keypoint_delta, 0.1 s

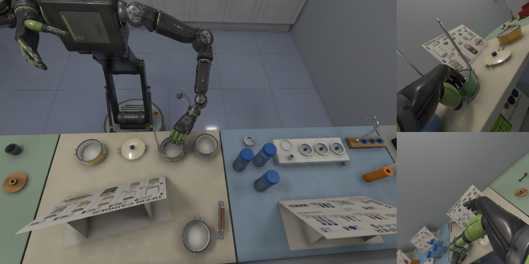R -414 431 513, 89 23 -39, -43 18 -88, 96, tips 15 -12 123, 21 106 124, 4 106 125, -13 107 122, -28 104 102. L -57 872 440, -33 87 -38, 41 49 77, 31, tips 15 -23 124, 21 -70 125, 4 -68 125, -12 -66 122, -27 -71 109. Base. Camera 1764, 6 87 48, 100 -7 0

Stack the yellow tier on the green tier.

R500500500500500500500500500t500500500 L500500500498498496502502503t500499501i501500501m500499501r500497500l500499500 B500500500
